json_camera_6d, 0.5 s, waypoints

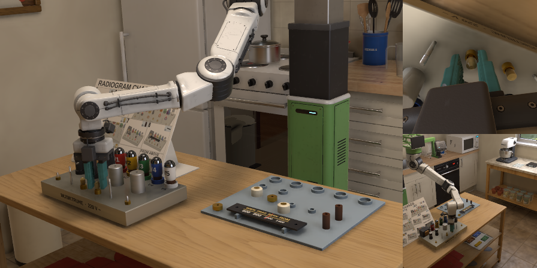R -279 133 1535, 5 96 27, -98 0 20, 24. Base. Camera 608, -5 -96 -27
{"arm": {"position": [-0.279, 0.133, 1.535], "rotation": [-0.189, 0.278, -0.942, -0.981, -0.003, 0.195], "gripper": 0.024}, "base": [0.000, 0.000, 0.000]}

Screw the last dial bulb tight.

{"arm": {"position": [-0.279, 0.132, 1.536], "rotation": [0.312, 0.246, -0.918, -0.949, 0.132, -0.287], "gripper": 0.013}, "base": [0.000, 0.000, 0.000]}
